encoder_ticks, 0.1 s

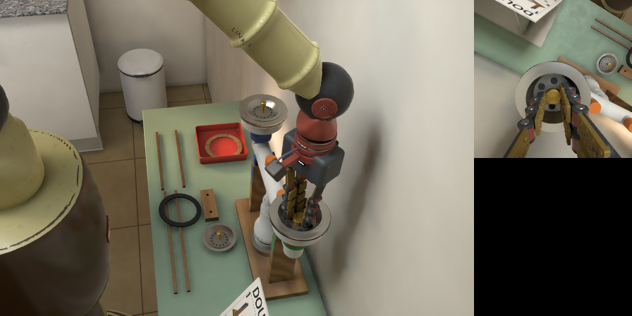R joints 17 14 31 88 0 47 -48, 583 -171 328, 0 0 -100, -50 87 0, 22. Torso joints 419. Camera 351 -675 1011, 15 69 -71, 98 -19 2
2247,2204,2395,3054,2051,2583,1505,22,419

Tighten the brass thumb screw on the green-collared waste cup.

2245,2206,2394,3052,2044,2590,1841,14,419
